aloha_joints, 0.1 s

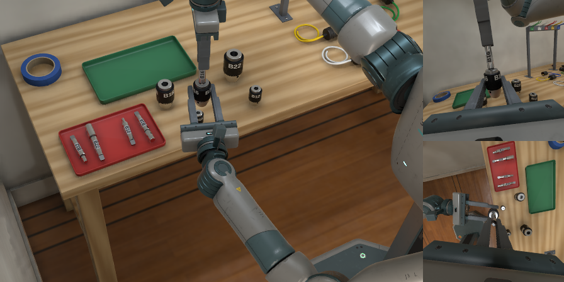R joints -30 102 55 118 -68 106 -120, 414 -476 300, -1 0 -100, -34 -94 1, 14. L joints 57 -16 -76 72 -54 30 -70, 414 -482 193, -32 -95 1, -95 32 0, 42. Torso joints 688. Camera 870 407 1242, -30 -55 -78, -89 45 3
[1.001, -0.278, -1.320, 1.264, -0.951, 0.515, -1.230, 0.33, -0.524, 1.789, 0.967, 2.056, -1.192, 1.858, -2.102, 0.11, 0.688]

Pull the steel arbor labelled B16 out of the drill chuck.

[1.004, -0.279, -1.323, 1.266, -0.951, 0.513, -1.227, 0.25, -0.525, 1.787, 0.966, 2.062, -1.195, 1.855, -2.098, 0.00, 0.688]
